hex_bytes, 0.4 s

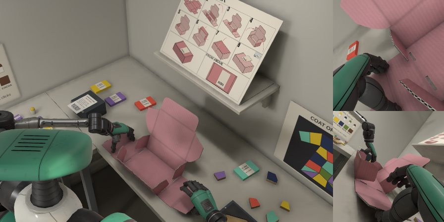R 83 1127 752, -36 70 62, -36 -71 60, 69, tips 15 6 124, 21 89 126, 4 91 125, -12 91 122, -28 92 108. L -181 1156 1041, 1 100 1, -71 1 -70, 85, tips 11 3 125, 21 -99 126, 3 -95 125, -12 -99 122, -27 -99 105. Base. Camera 1972, 0 68 74, 100 0 0

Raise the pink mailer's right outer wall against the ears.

8539D78D874595C6C543C8008008008008008008007E48008008008008007F680D800800800800800800170800800800800800800800800800800800800800800800800800800
